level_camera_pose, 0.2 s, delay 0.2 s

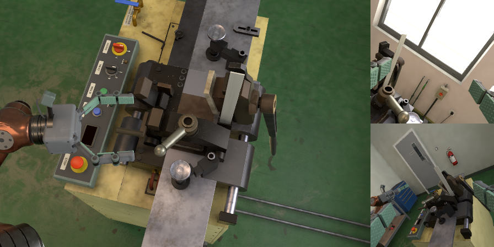R 222 725 -156, -18 7 98, 94 30 15, 138. L -114 782 294, 100 7 7, 9 -24 -97, 138. Camera 2067, 0 93 36, 100 0 0
R556681211482507598594530515138 L472695324600507507509476403138

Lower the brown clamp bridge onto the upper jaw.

L481697338598520499502483401098
